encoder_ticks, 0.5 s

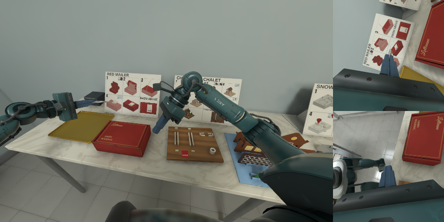R joints 56 41 -40 113 -80 90 -20, 398 -88 1016, -10 64 -77, 98 -5 -17, 0. L joints 66 46 -61 78 -63 34 -126, 661 168 1032, 60 -75 -29, -33 10 -94, 0. Torso joints 372. Base. Camera 112 -29 1315, 76 -26 -59, -33 -95 0
2680,2515,1590,3335,1133,3072,1818,0,2796,2573,1356,2938,1327,2437,615,0,372,0,0,2048

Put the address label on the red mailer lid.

2681,2515,1590,3335,1132,3073,1818,0,2795,2573,1356,2937,1327,2438,613,0,372,-5,-14,2056
